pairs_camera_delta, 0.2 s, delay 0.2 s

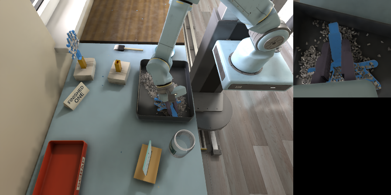R 101 56 656, 27 92 28, -92 34 -21, 17. Base. Camera 614, 1 -51 -86

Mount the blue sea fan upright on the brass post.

position x=+0 y=-3 z=-4 grip=-17
